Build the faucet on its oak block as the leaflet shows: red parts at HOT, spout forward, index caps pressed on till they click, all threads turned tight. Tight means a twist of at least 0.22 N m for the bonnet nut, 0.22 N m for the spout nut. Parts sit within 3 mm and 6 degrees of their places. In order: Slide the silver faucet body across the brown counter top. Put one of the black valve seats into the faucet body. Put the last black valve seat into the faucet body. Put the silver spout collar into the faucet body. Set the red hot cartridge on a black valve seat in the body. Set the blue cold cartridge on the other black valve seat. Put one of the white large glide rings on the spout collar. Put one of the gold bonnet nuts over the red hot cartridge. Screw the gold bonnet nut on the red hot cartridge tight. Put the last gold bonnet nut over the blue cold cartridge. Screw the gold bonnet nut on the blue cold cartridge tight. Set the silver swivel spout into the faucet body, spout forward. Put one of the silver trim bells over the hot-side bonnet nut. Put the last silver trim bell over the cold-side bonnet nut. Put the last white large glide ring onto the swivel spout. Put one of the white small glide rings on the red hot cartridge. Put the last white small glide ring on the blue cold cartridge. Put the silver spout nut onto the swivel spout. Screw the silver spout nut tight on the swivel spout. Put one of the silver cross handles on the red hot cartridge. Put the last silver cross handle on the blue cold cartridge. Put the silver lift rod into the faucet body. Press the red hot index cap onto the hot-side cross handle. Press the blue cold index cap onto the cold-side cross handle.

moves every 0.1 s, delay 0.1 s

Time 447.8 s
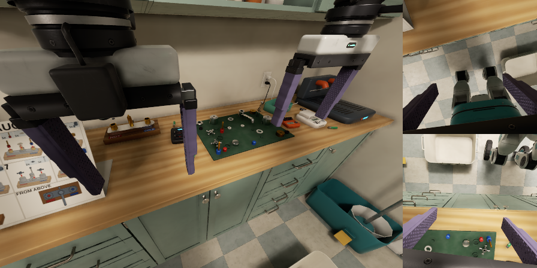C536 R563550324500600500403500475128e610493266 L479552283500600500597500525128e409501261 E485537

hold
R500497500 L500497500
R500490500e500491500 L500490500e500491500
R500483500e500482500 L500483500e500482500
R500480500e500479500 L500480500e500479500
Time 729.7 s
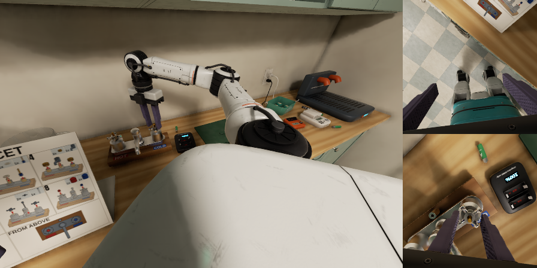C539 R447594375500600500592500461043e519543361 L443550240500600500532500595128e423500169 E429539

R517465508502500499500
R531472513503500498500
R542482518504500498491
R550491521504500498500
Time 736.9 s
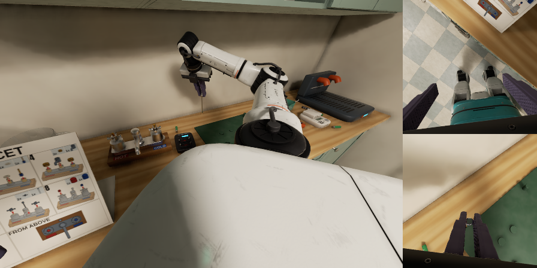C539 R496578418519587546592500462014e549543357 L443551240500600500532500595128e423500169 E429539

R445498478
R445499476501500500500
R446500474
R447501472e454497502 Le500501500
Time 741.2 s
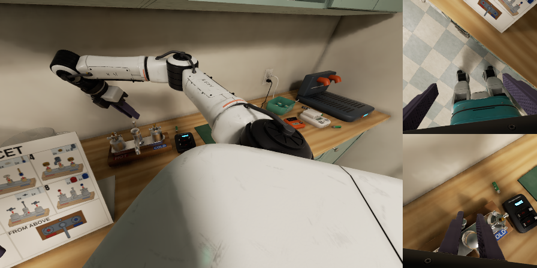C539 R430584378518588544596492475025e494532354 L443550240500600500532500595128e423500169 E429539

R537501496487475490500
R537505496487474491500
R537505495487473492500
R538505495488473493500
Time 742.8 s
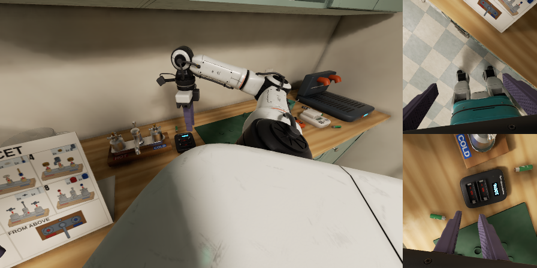C539 R491595367504600499508500600033e559549353 L443550240500600500532500595128e423500169 E429539

R534513488491471504500e534497478
R534512488492471505500e533491476
R533513489492471506500e532485475
R533513488492472507500e529486474
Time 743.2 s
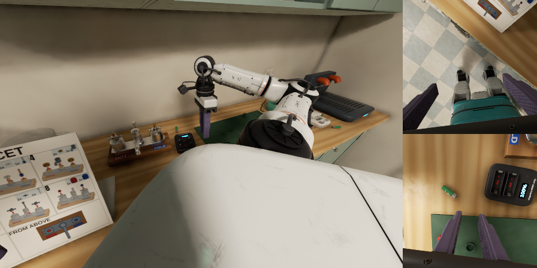C539 R506601362500599487464512593033e574549343 L443551240500600500532500595128e423500169 E429539

R533513488492472508500e524496475
R533513488493471509500
R533513488493472510500e520497476
R533513488493472510500e516497477
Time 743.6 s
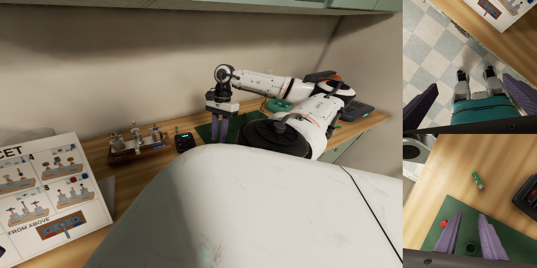C539 R521606357496597475427514567033e586546332 L443550240500600500532500595128e423500169 E429539

R533514488494473511500e513496480
R530514489494475511500e512493481
R524514492496480509500e507496488
R515516495498487506500
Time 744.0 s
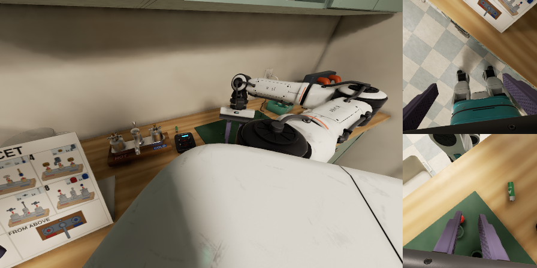C539 R535612352492593463405504532033e592544322 L443550240500600500532500595128e423500169 E429539

R508513497499493503500
R503506499
hold
hold
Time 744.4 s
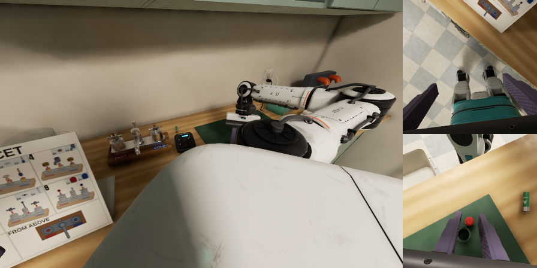C539 R539617350491591460402499519033e593545320 L443550240500600500532500595128e423500169 E429539

R499507500500500499500
R499514499
R499515499500500499500
R500513500
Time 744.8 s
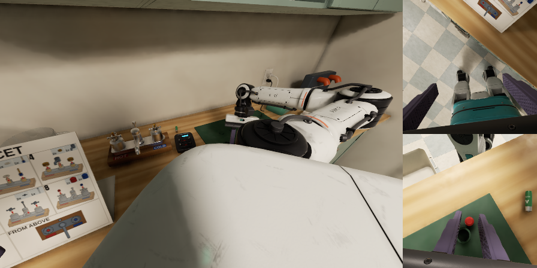C539 R539620350492591460402500519033e593545321 L443550240500600500532500595128e423500169 E429539

hold
R500502500
hold
R500500500500500500467
hold
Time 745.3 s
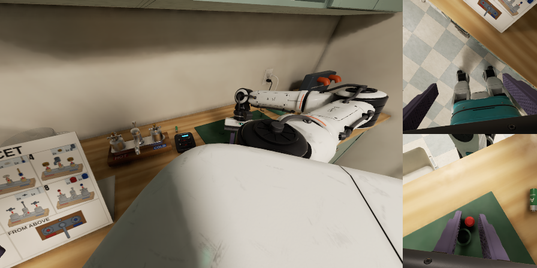C539 R539624350493591460402501519033e592545322 L443550240500600500532500595128e423500169 E429539

hold
hold
hold
hold
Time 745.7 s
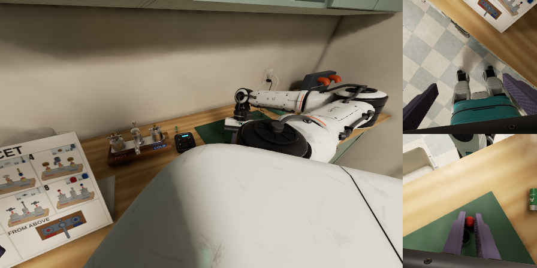C539 R539624350493591460402501519018e592545322 L443550240500600500532500595128e423500169 E429539

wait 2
R494490500500501500500
R486480501e498499504
R470476502500503500500e492501514
R455477503500504500500e485500524
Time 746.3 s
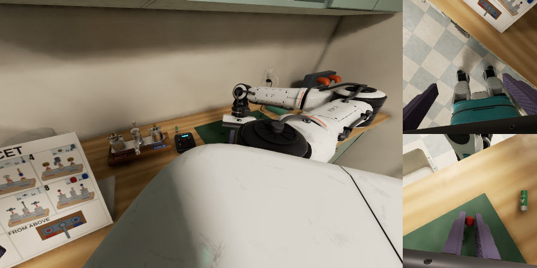C539 R535618350492592461402500521018e592545323 L443550240500600500532500595128e423500169 E429539

R446478503500504500500e479499531
R444478503500505500500e474500533
R443478503500505500500e471501533
R443478503500505501500e467500532
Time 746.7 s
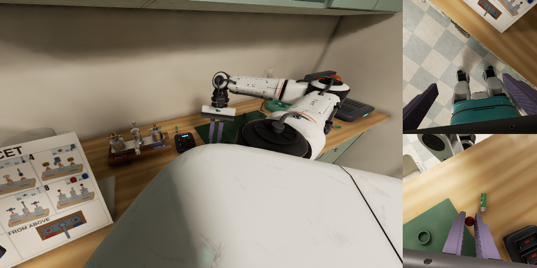C539 R511608352490592461404502528018e583545335 L443550240500600500532500595128e423500169 E429539

R443479503500505501500e464500531
R443480503500505501500e461500528
R442482504500505501500
R441483504500505501500
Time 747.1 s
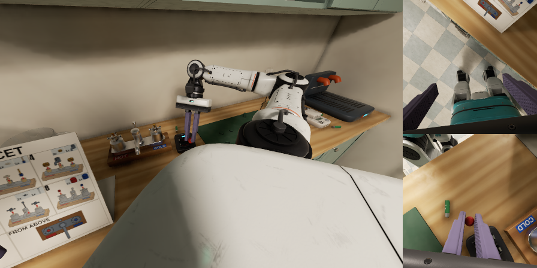C539 R482598353487592462406501535018e561545352 L443551240500600500532500595128e423500169 E429539

R441485503501505500500
R441487503501505500500
R441489503500505501500
R441490504500505501500
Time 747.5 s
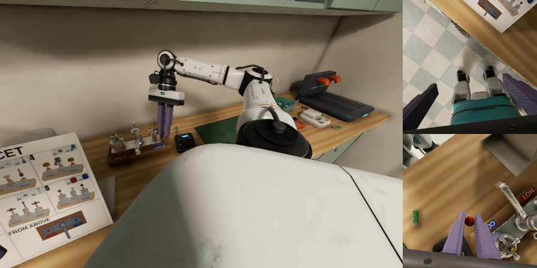C539 R460593354485592463409502541018e544544359 L443551240500600500532500595128e423500169 E429539

R440492504501505501500
R439493504501505501500
R439494505501506501500e445493495
R440495505501506501500e446491490
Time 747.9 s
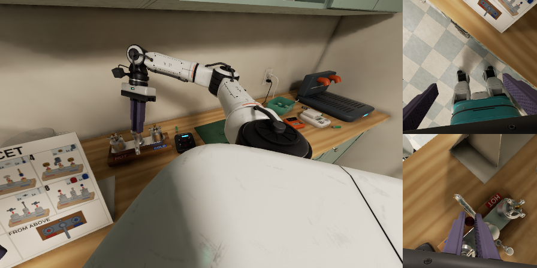C539 R430589356482591463413502549018e512542360 L443551240500600500532500595128e423500169 E429539

R444495505501505501500
R449497504501504501500
R464504504501503501500
R480511504
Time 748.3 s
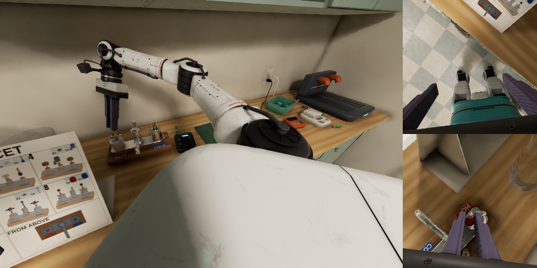C539 R410587357480591464416503553018e494539354 L443550240500600500532500595128e424499169 E429539

R492509503501501501500
hold
hold
hold
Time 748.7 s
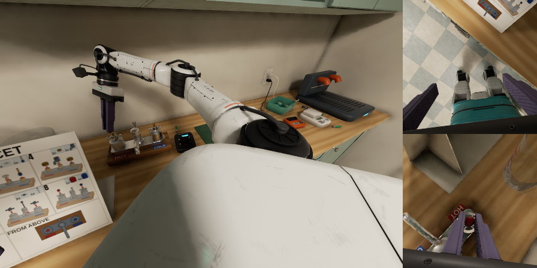C539 R406590357479591465416501555018e489540352 L443550240500600500532500595128e423499169 E429539

R501503501
R502506501500500501500
R502507501
R501506501
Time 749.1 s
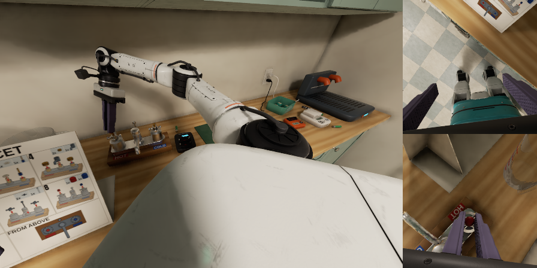C539 R407591358478591466416500555018e490541353 L443550240500600500532500595128e423499169 E429539

R500504500
hold
hold
R500496500
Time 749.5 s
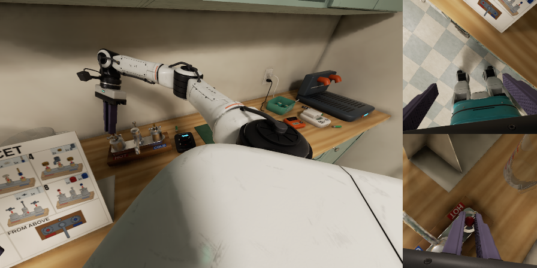C539 R407592358478591465416500555018e491541353 L443550240500600500532500595128e423499169 E429539

R501491501
R501493501
R500498500
hold
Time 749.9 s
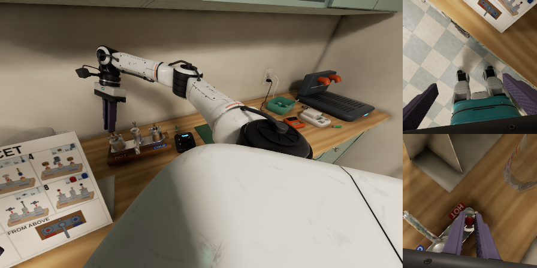C539 R407590358478591465416501555018e490540353 L443550240500600500532500595128e423499169 E429539

hold
R499501499501500500500
R498502498
hold
hold
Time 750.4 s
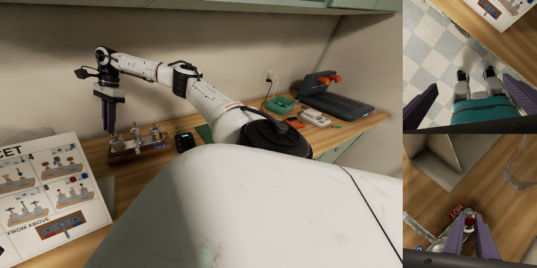C539 R406591357478592466416500555018e490540353 L443550240500600500532500595128e423499169 E429539

hold
R501504500
R501507501
R501505501499500500500
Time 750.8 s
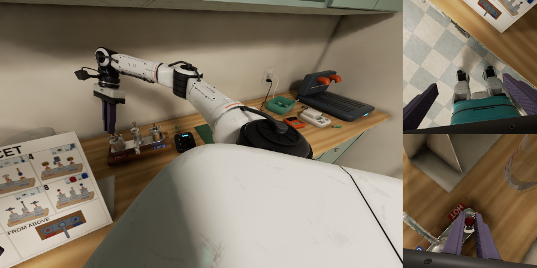C539 R406592357478592466416500555018e490540353 L443550240500600500532500595128e423499169 E429539

hold
hold
hold
R500503500
R500506500
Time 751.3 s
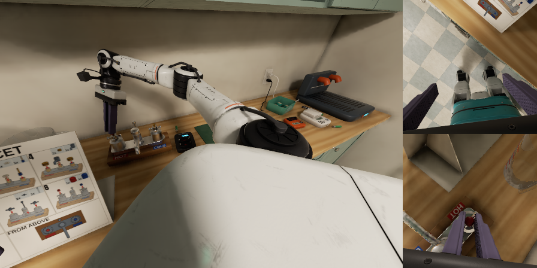C539 R407593358478591466416500555018e490541353 L443550240500600500532500595128e423499169 E429539

R500505499
hold
hold
R501503500
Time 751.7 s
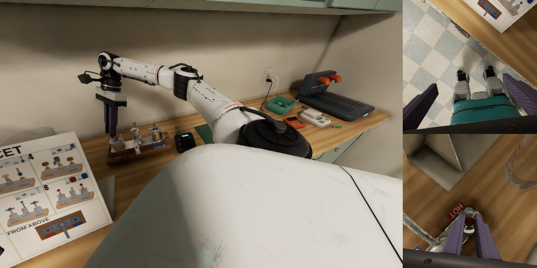C539 R406594358478591466416500555018e491542353 L443550240500600500532500595128e423499169 E429539

R501506500
R500508500500500499500
R500510500
R501510500
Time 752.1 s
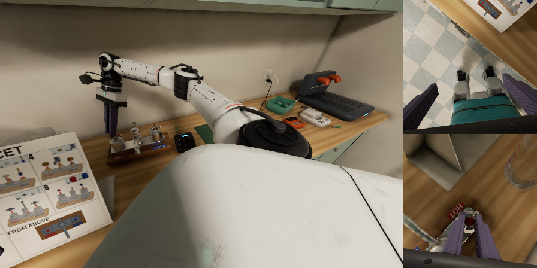C539 R406595358477591466416500555018e490542353 L443550240500600500532500595128e423499169 E429539

R501510499
hold
hold
R501503499
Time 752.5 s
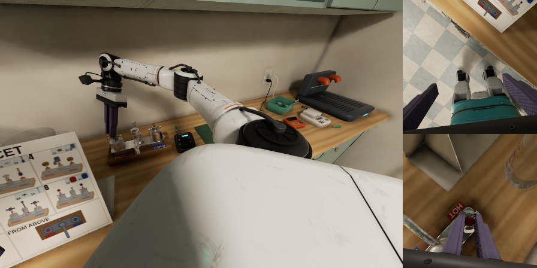C539 R406595358477591466416500555018e490542353 L443550240500600500532500595128e423499169 E429539

R501498499
R501496499
hold
hold
hold
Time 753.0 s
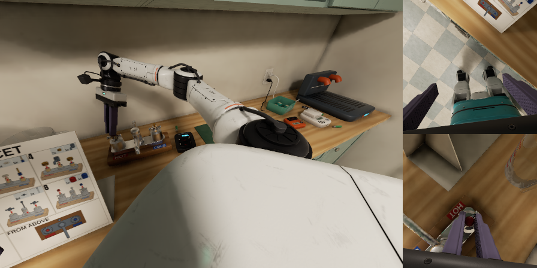C539 R407595358478591466416501555018e491542353 L443550240500600500532500595128e424499169 E429539

R501496499500500500511
hold
hold
hold
R500497500
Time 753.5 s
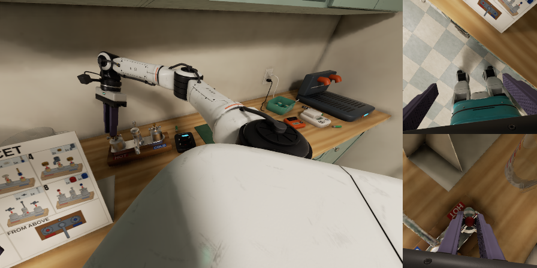C539 R407594357478591466416500555029e491542353 L443550240500600500532500595128e424499169 E429539

R501489501
R505478501500500500504
R522476501
R540484502499500500500
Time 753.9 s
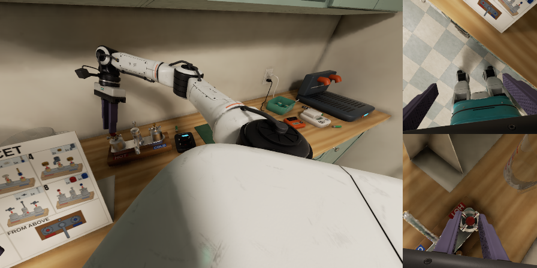C539 R408589358478591466416500555033e491540353 L443550240500600500532500595128e424499169 E429539

R552496503498501501500
R558506503
R561510502498500500500e563506509
R561510502498500500500
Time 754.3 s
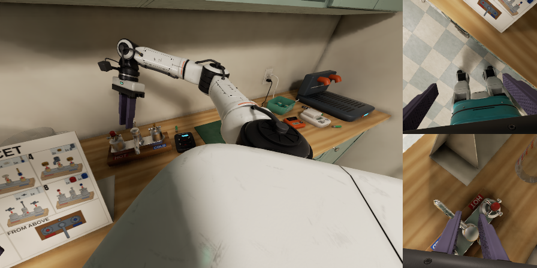C539 R428586359477591466417500556033e514541360 L443550240500600500532500595128e423499169 E429539

R560512502498500500500
R560512502498500500500
R561511502498500500500
R561511502e554502484
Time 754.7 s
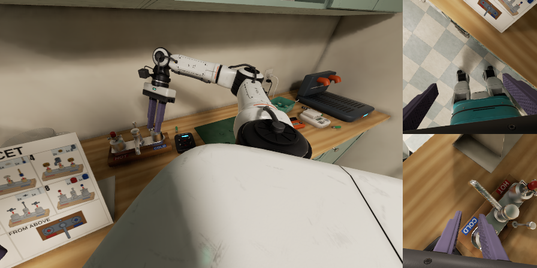C539 R455592360475590464417500556033e541544359 L443551240500600500532500595128e423500169 E429539

R560511502498500500500e551503481
R560512503e548503477
R560511503498500500500e545501474
R560511502e541501472
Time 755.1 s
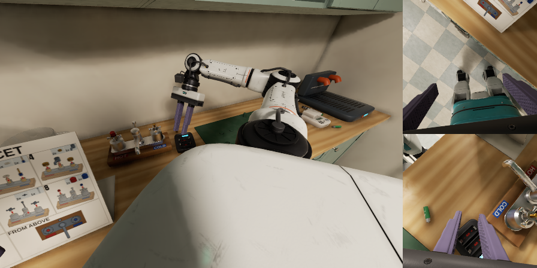C539 R484597361474589463418500557033e569544347 L443550240500600500532500595128e423499169 E429539

R560511502499500500500e538502470
R560511502499501500500e534502469
R560511503499501500500e528502470 Le499500500
R559511503499500500500e524503471
